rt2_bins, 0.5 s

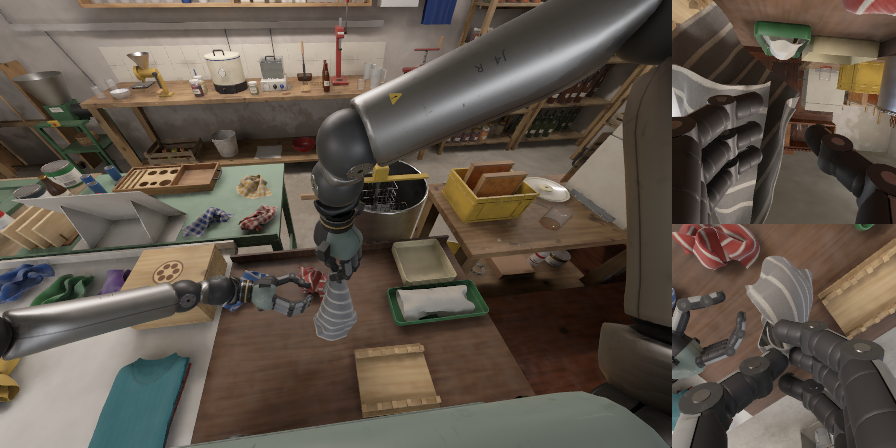R 403 -40 350, 0 0 -100, -57 -82 1, 0, tips 0 -6 143, 23 2 144, 0 11 148, -23 1 144. L 446 48 162, 0 -96 -28, 100 0 -1, 31, tips 0 25 145, 23 -23 147, 0 -24 147, -23 -24 147. Base. Camera 135 -7 778, 68 -8 -73, -11 -99 0

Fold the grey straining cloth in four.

0 128 128 128 128 128 128 255 128 128 128 128 128 128 128 128 128 128 128 128 134 118 129 128 128 130 221 128 128 127 128 130 128 128 129 128 128 129 128 128 128 128
